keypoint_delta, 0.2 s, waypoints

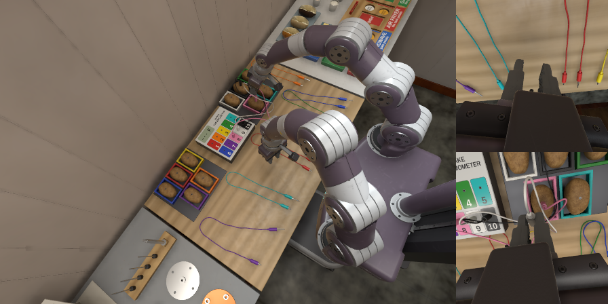R 12 851 639, -21 97 13, 54 0 84, 12. L 69 882 337, 5 100 -3, 79 -2 61, 25. Base. Camera 1017, -11 92 38, 99 12 0

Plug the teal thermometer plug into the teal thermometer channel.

R465508514480490526468490506 L492511466520497482526497475 B500500500
